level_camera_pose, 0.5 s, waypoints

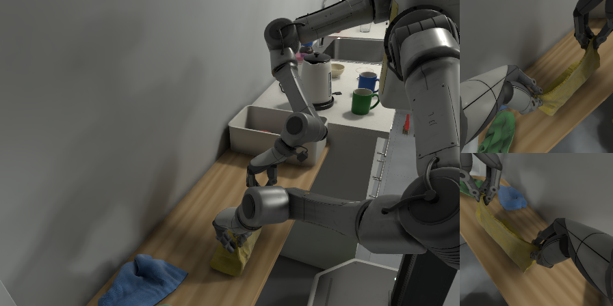R 56 677 823, 0 100 -9, -100 0 6, 0, tips 18 49 132, 27 60 135, 6 58 135, -11 54 131. L -21 677 635, 6 100 7, 77 -1 -63, 0, tips 18 -48 133, 29 -57 135, 5 -57 136, -11 -51 131. Camera 818, -3 54 84, 100 6 0
R514669456500600491400500506000t500500500i500500500m500500500r500500500 L495669409506600507577499437000t500500500i500500500m500500500r500500500

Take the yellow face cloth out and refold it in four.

R518673454500600491400500506000t503526486i495483493m500491495 L498673407506600506577499437000t503473485i493517492m501510495
